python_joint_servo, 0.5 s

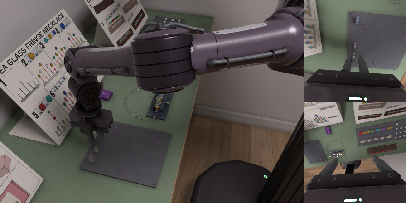R joints 135 22 -129 85 -75 42 144, 540 -164 361, 0 0 -100, 0 -100 0, 110. L joints 93 41 -122 74 -61 10 41, 549 312 59, -1 0 -100, -100 -10 1, 21. Torso joints 778. Camera 206 757 724, 25 -68 -68, -94 -35 1
right.servo_j([2.360, 0.382, -2.254, 1.486, -1.318, 0.740, 2.516])
right.gripper.move(0.110)
left.servo_j([1.628, 0.717, -2.133, 1.299, -1.073, 0.179, 0.711])
left.gripper.move(0.021)
torso.move(0.778)

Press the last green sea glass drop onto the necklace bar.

left.servo_j([1.609, 0.712, -2.139, 1.268, -1.054, 0.181, 0.692])
